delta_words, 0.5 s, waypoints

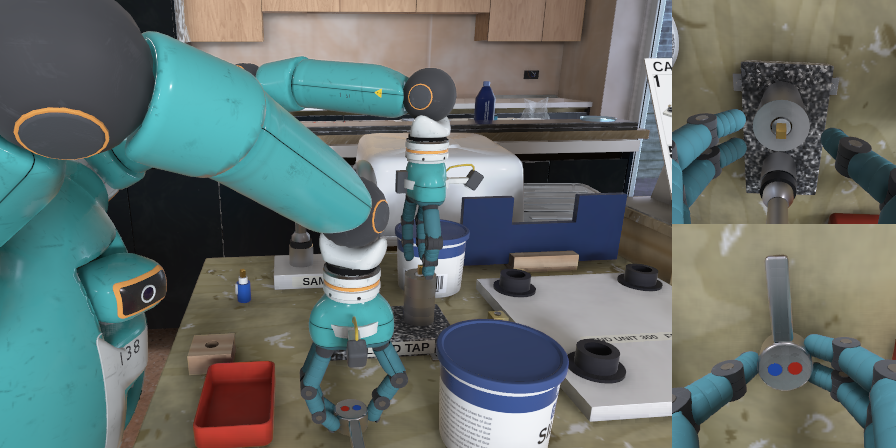R 16 378 506, 1 100 0, -100 1 -9, 30, tips 0 -25 145, 12 22 146, -12 23 146. L 126 278 725, 0 100 -1, 9 -1 -100, 54, tips 0 36 145, 12 -35 146, -12 -35 146. Base. Camera 1395, 0 30 96, 100 0 0

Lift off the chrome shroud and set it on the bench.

R down 12 tipaway 0 close 13t500502500i500499499m500498500 L down 28 away 2 close 15t500493501i500508500m500508500 B499500500
